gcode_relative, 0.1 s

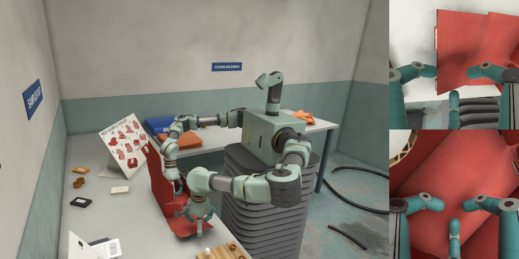R 518 -20 4, 3 32 -95, 91 38 15, 31, tips 0 -25 129, 19 11 130, -20 12 129. L 466 231 37, -8 -17 -98, 69 -72 7, 48, tips 0 30 133, 30 -19 134, -26 -15 133. Base. Camera 719 945 701, -29 -90 -33, -95 30 2

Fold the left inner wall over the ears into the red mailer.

T1 G91 G1 X0.0 Y0.0 Z0.0 A0.0 B0.0 C0.0 S29.7
T1 M100 (index) 2.2 0.4 1.5
T2 G91 G1 X0.1 Y-1.5 Z3.3 A0.0 B0.0 C0.0 S32.0
T2 M100 (index) 0.0 1.1 -1.1
